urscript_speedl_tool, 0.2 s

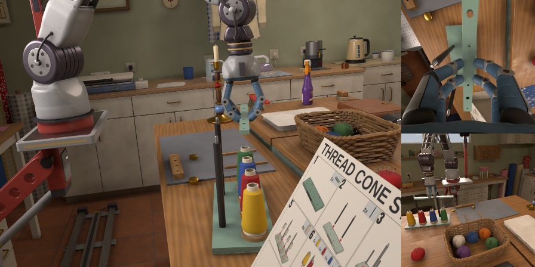R 92 217 914, 1 100 0, 100 -1 -7, 15, tips 18 -14 146, 18 17 146, -18 16 146, -18 -16 146. Base. Camera 458, -2 27 96, 100 8 0

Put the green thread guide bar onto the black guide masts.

speedl(in_tool([-0.157, -0.182, -0.130, 0.02, -0.03, -0.04]), a=5)
rq_move(254)
set_thumb([0.000, 0.000, 0.000])
set_index([0.000, 0.000, 0.000])
set_middle([0.000, 0.000, 0.000])
set_ring([0.000, 0.000, 0.000])
set_base([0.000, 0.000, 0.00])
